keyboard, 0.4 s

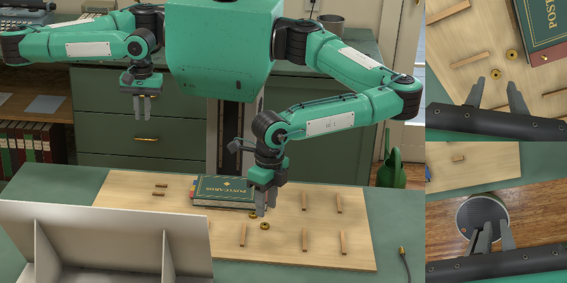R -183 761 1648, 0 100 1, -99 0 11, 15. L 142 846 1316, 0 100 0, 60 0 80, 40. Base. Camera 915, 1 45 89, 100 -2 0

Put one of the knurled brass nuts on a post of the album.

L> a1 f27
